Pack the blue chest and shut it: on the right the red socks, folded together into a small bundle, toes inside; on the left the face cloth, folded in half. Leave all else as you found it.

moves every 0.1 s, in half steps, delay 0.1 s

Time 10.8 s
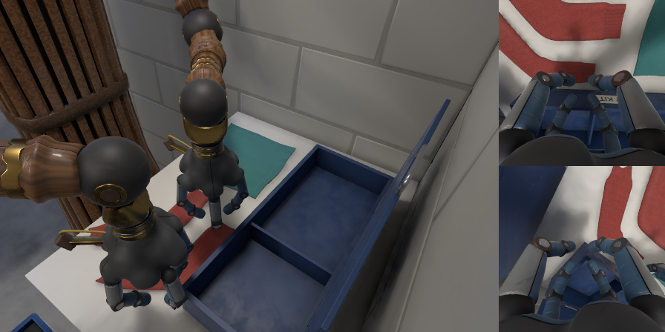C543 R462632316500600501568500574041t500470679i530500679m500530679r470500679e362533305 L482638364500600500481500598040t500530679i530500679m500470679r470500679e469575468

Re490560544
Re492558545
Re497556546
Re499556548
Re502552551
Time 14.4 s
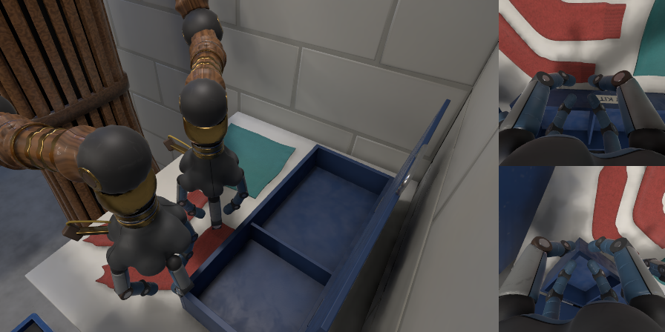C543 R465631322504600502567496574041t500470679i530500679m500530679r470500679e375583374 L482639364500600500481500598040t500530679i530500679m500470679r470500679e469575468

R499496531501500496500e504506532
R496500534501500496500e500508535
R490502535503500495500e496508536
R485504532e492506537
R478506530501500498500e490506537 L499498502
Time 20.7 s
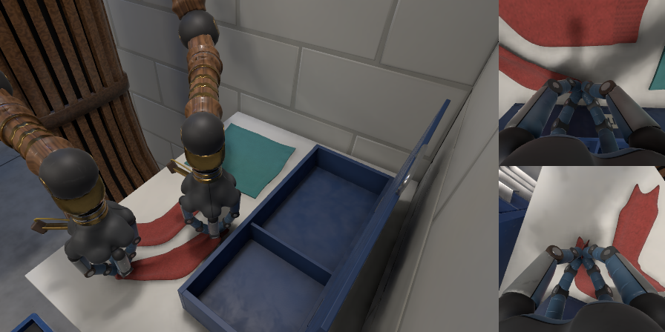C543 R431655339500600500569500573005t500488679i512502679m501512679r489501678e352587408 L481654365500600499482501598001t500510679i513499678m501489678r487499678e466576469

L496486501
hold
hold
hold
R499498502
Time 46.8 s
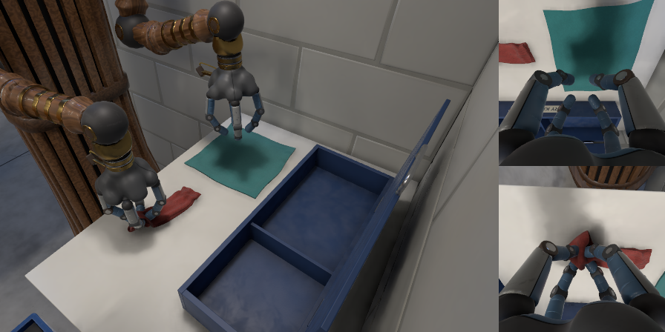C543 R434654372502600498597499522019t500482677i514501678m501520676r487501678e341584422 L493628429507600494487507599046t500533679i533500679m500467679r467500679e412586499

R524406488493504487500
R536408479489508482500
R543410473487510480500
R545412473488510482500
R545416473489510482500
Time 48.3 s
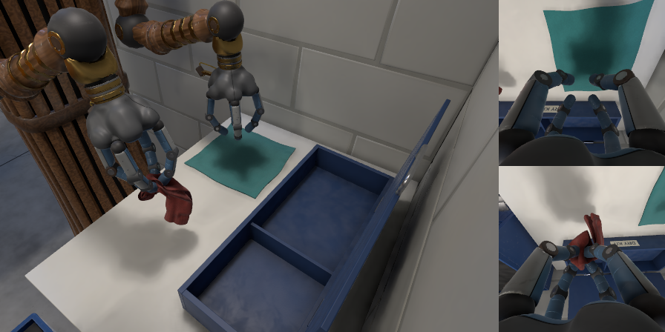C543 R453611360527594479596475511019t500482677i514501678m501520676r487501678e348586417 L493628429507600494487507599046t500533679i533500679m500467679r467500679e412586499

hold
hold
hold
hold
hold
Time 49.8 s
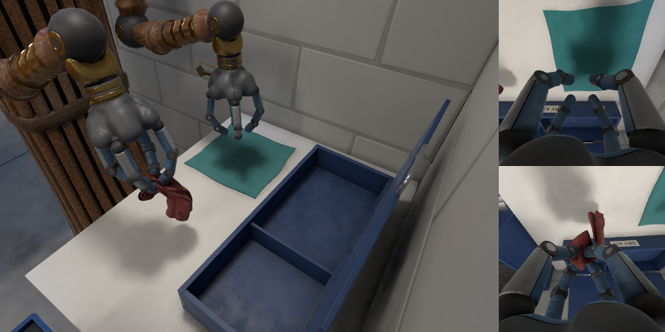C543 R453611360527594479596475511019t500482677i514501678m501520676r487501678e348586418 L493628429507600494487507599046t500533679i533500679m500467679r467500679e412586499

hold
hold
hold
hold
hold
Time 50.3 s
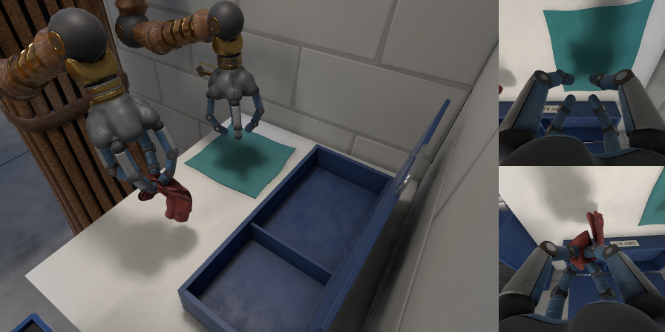C543 R453611360527594479596475511019t500482677i514501678m501520676r487501678e348586418 L493628429507600494487507599046t500533679i533500679m500467679r467500679e412586499

hold
hold
hold
hold
R512490489501506498500
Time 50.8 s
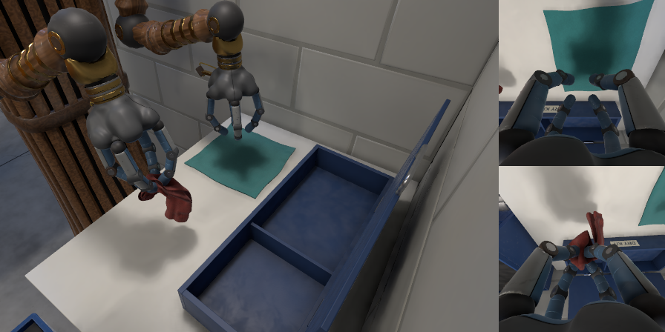C543 R453611360527594479596475511019t500482677i514501678m501520676r487501678e348586418 L493628429507600494487507599046t500533679i533500679m500467679r467500679e412586499

R526478473503512495500
R541466455504520493500
R552458442506526492500
R562458432508530490500
R565462429508532490500
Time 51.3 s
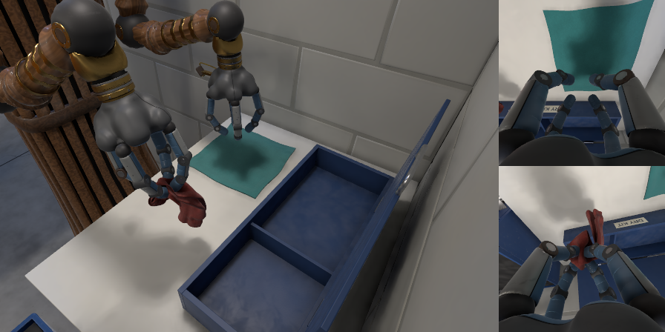C543 R464604349529593478595469493018t500482677i515501678m501520676r487501677e360587408 L493628429507600494487507599046t500533679i533500679m500467679r467500679e412586499

R565470429505528497500
R566478424502522501500
R570490424503520505500
R571500425502520508500m498473482
R565514429500520510500
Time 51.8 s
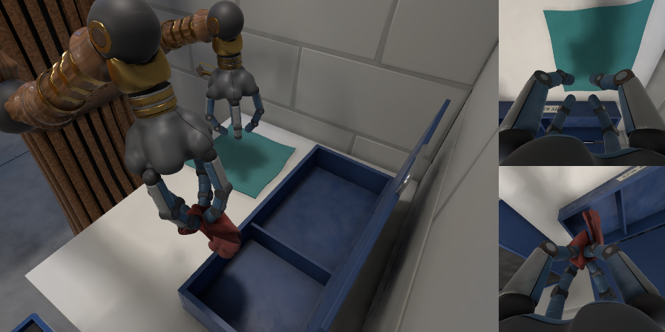C543 R483599328522595477591471469018t500482677i515500678m502520676r487501677e383584386 L493628429507600494487507599046t500533679i533500679m500467679r467500679e412586499

R557530437500520510500
R538550460496516517500
R516564482493512524500
R503560497493508522500
R499548502495504515500
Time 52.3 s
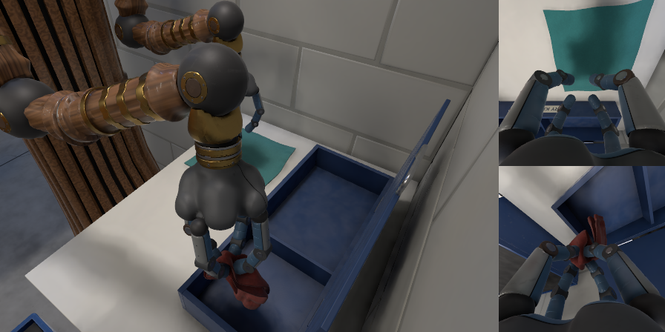C543 R494611315501596473589486456018t500482677i515500678m502519676r488501677e400577373 L493628429507600494487507599046t500533679i533500679m500467679r467500679e412586499

R497526503498502509500
hold
hold
hold
hold
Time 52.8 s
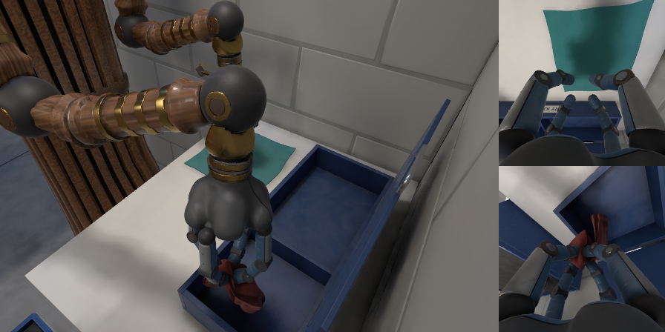C543 R493616315495596472589491455018t500482677i515500678m502519676r488501677e402576372 L493628429507600494487507599046t500533679i533500679m500467679r467500679e412586499

hold
hold
hold
hold
hold
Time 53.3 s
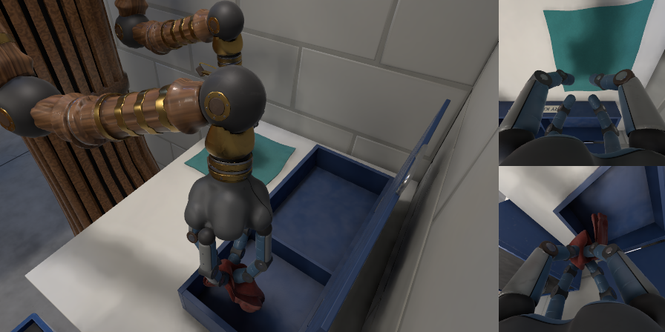C543 R493616315495596472589491455018t500482677i515500678m502519676r488501677e402576372 L493628429507600494487507599046t500533679i533500679m500467679r467500679e412586499

hold
hold
hold
hold
hold
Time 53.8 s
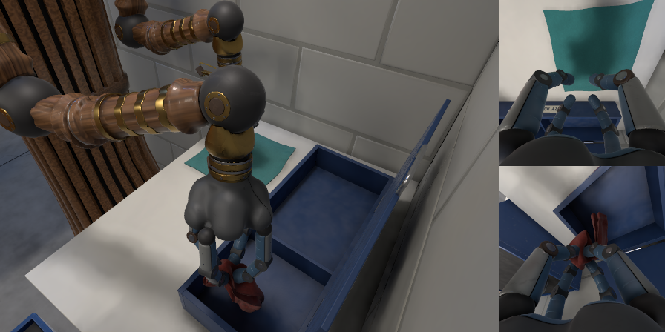C543 R493616315495596472589491455018t500482677i515500678m502519676r488501677e402576372 L493628429507600494487507599046t500533679i533500679m500467679r467500679e412586499

hold
hold
R487512497
R480530494
R494544499500494502500
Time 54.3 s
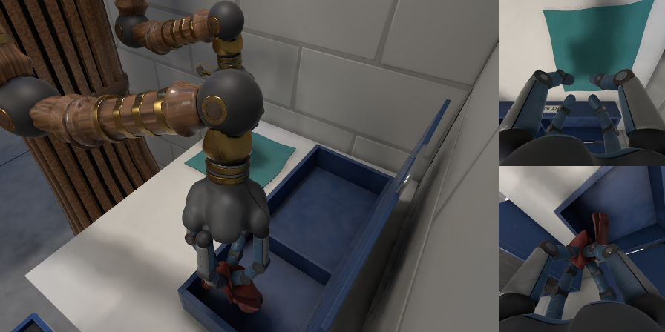C543 R491619315495596472589491455018t500482677i515500678m502519676r488501677e402576373 L493628429507600494487507599046t500533679i533500679m500467679r467500679e412586499

R514550507503486503500
R535550516505480503500e517490486
R549544523507478502500
R547536524509474504500
R541530523511470504500
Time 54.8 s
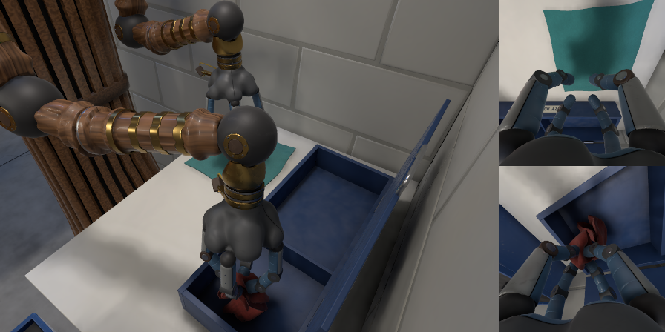C543 R499632318496597475595496469018t500482677i515500678m502519676r487501677e403575371 L493628429507600494487507599046t500533679i533500679m500467679r467500679e412586499

R534526521511468502500
R533526519511468502500
R531526519511468502500
R529524518510466500500
R525524517510466498500
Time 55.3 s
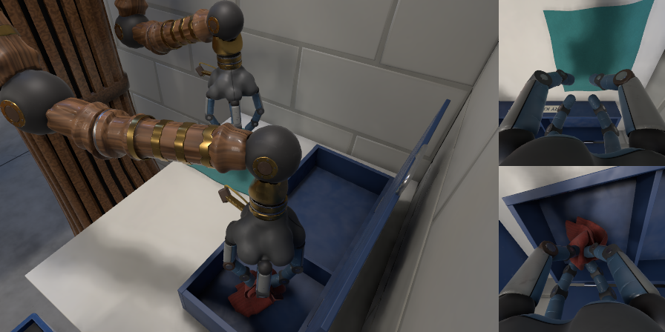C543 R509640323499599484600501499018t500482677i515501678m501519676r487500677e411571368 L493628429507600494487507599046t500533679i533500679m500467679r467500679e412586499

R520522516510468498500
R516522515510468498500
R507524513507468496500
R494528508507470496500
R482530504505472495500
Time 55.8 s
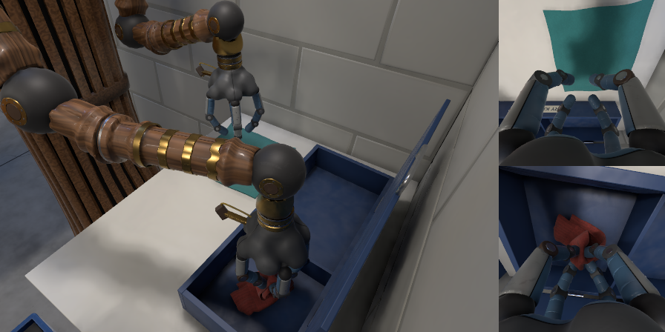C543 R514648327503600493595499530018t500482677i514502678m500519676r487500677e413569366 L493628429507600494487507599046t500533679i533500679m500467679r467500679e412586499

R476526502503478495500
R478520503499484496500
R486510501
hold
hold
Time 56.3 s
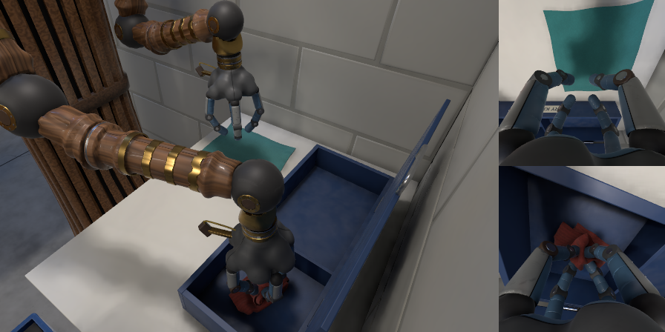C543 R510653327507600495590496544018t500482677i514502677m499519676r487500677e407572367 L493628429507600494487507599046t500533679i533500679m500467679r467500679e412586499

hold
hold
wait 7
R498500500500498500500t500517489i472498480m501476485r528500480
Rt500505495i489498491m501490493r510500491
Rt500489500i511498499m501508501r487501499
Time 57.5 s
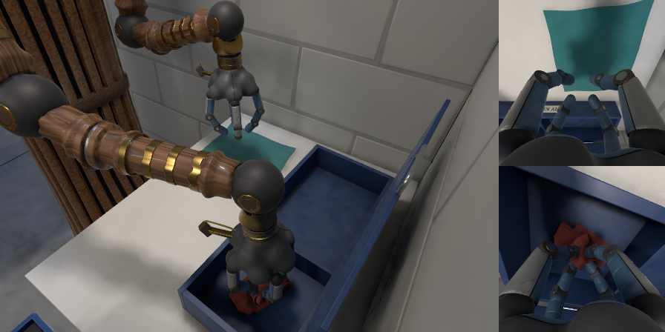C543 R510653327507600495590496544018t500482677i514502677m499519676r487499677e407572367 L493628429507600494487507599046t500533679i533500679m500467679r467500679e412586499

Rt500483502i521498501m501516503r478501501
R499498502t500483503i522499502m501518504r476501503
Rt500488502i517499502m501515503
Rt500497500i506500501m500510502r494500501
Rt500501500i500500501m500505501r501500500
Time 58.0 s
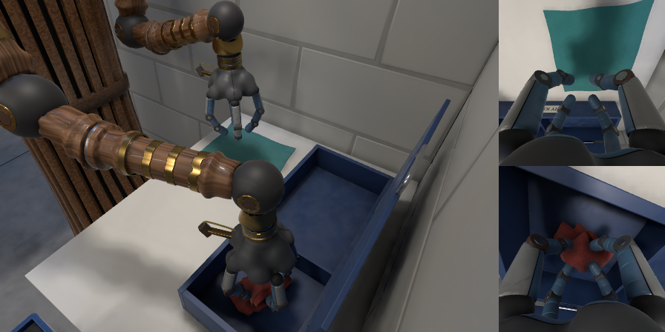C543 R510654327507600495590496544054t500463679i536500678m500536679r463500679e407572367 L493628429507600494487507599046t500533679i533500679m500467679r467500679e412586499

R498490500t500504499i497500499m500496499r504500499
R498474500500502500500t500508497i491500496m500487496r510500496
R500452502500506500500t500511496i485500494m500481493r515500494
R501430504500508500500t500508497i489500496m500487495r511500496
R503420505502512500500t500503499i496500499m500495498r504500499
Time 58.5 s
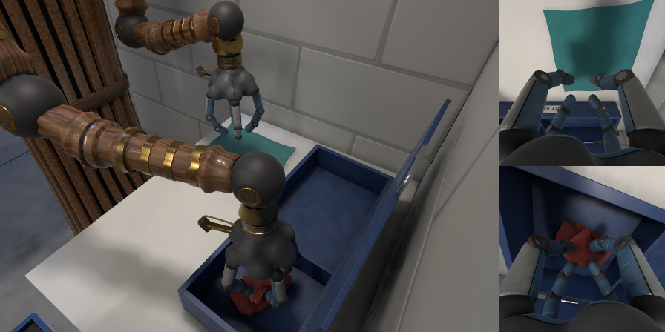C543 R510648327507600495590496543040t500470676i530500675m500529676r471500676e407572367 L493628429507600494487507599046t500533679i533500679m500467679r467500679e412586499

R506422509501520498500t500491504i511500505m500511505r489500505
R511428512499526496500t500491504r488500505
R512434516499526494500m500510504
R512442516499524494500i503500501
R509456512499520496500
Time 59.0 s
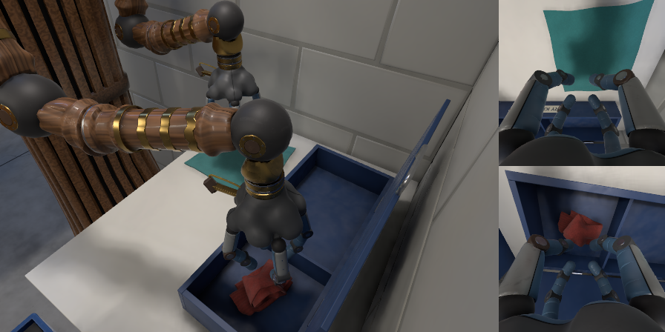C543 R512628330510599493597492525050t500465679i535500679m500534678r466500678e407572368 L493628429507600494487507599046t500533679i533500679m500467679r467500679e412586499

R506472509501512498500
hold
R500496502500502500500
hold
hold
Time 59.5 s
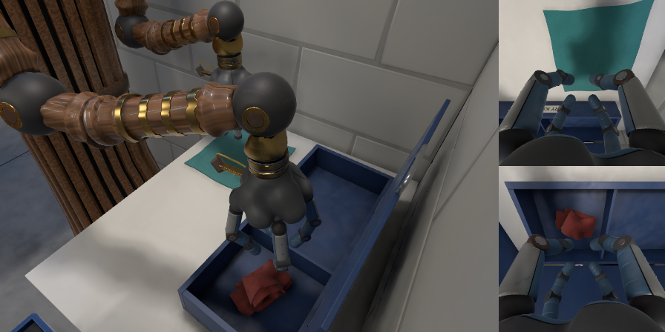C543 R514622331511599492598490514051t500465679i535500679m500535679r465500679e408572369 L493628429507600494487507599046t500533679i533500679m500467679r467500679e412586499

R494498520500498500500t500501500i499500500m500499500r501500500 L507502504502498500500t500502500i502500500m500498500r498500500
R492498543500498502500 L519504510
R490502568501498504500 L528508516500500502500
R488504585503496503500 L538512522500500502500
R486506596503496503500 L549514525500498502500
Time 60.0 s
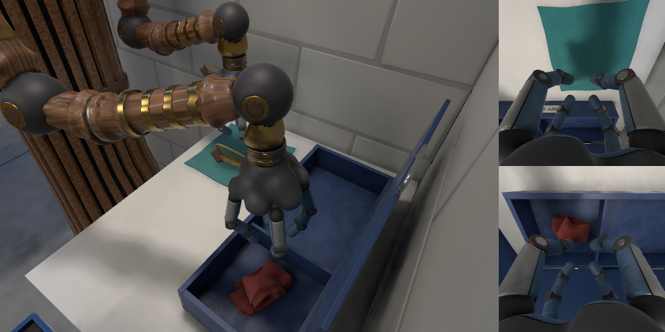C543 R513622340510599492598491515050t500465679i535500679m500535679r465500679e407574372 L497629431507600495486506599049t500535679i534500679m500466679r466500679e414587498

R483510599503496503500 L556516528503496503500
R485516600503496503500 L558516527
R485522600503496503500 L558516527502498501500
R485524598503498505500 L558516529500498502500
R484528596504500507500 L558516527501498504500
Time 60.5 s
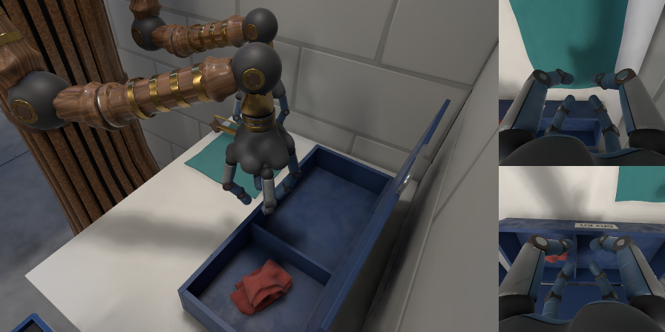C543 R509625367508600495598494519050t500466679i535500679m500535679r466500679e402578382 L512634438504600497484503599050t500535679i535500679m500466679r465500679e425587497

R484532594505500505500 L558516527502498501500
R483536592505500505500 L557516525502498501500
R484538588505500505500 L549514525502498501500
R487538581503500505500 L542510521502498501500
R489530564503500503500 L530506515
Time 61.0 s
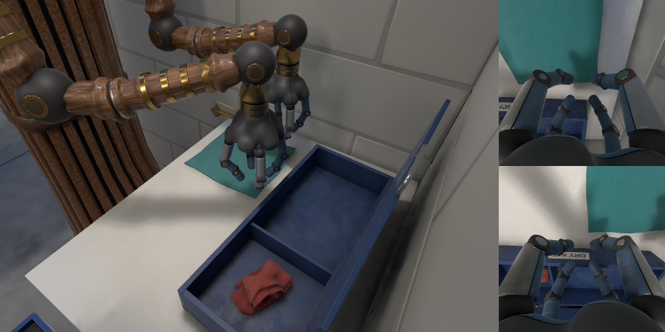C543 R505635393502600498598498519050t500466679i535500679m500535679r466500679e400580389 L528639445501600499482501598050t500535679i535500679m500466679r465500679e438587496

R492520543 L521504509
R493510522 L510502506
R494502508502498501500
hold
R499498496502500500500
